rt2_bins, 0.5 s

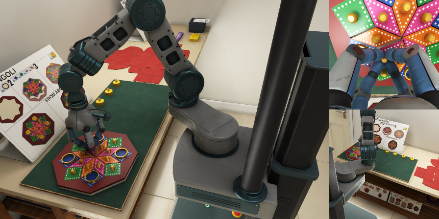R 483 104 53, 0 0 -100, 70 72 0, 10, tips 0 -14 157, 15 0 157, 0 15 157, -14 0 157. Base. Camera 7 636 665, 27 -76 -59, -95 -31 -4

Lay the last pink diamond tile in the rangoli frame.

0 128 128 121 128 128 128 255 128 128 128 128 129 127 128 128 128 127 129 127 128 128 128
